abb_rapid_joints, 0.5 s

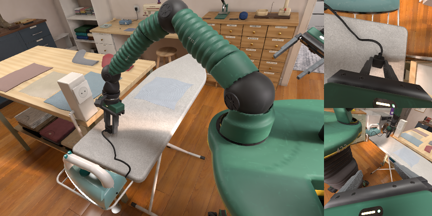R joints 16 31 13 108 44 74 16, 410 -30 1118, -27 77 -58, 76 54 36, 110. L joints 36 60 -41 89 37 36 65, 242 694 919, -14 22 -96, 47 87 13, 36. Torso joints 728. Base. Camera -333 318 1505, 76 18 -62, 14 -98 -11
T_ROB_R: MoveAbsJ [15.5,30.8,13.4,107.9,44.4,73.8,15.8], vmax, fine, tool0;
T_ROB_R: g_MoveTo 110.0;
T_ROB_L: MoveAbsJ [36.3,60.4,-40.7,89.4,37.0,35.9,65.2], vmax, fine, tool0;
T_ROB_L: g_MoveTo 36.2;
Set_torso [727.6];
Set_base [0.0,0.0,0.0];

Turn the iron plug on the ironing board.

T_ROB_L: MoveAbsJ [54.8,59.4,-29.4,79.6,44.1,49.3,55.4], vmax, fine, tool0;
T_ROB_L: g_MoveTo 33.9;
Set_base [-0.1,0.0,0.0];
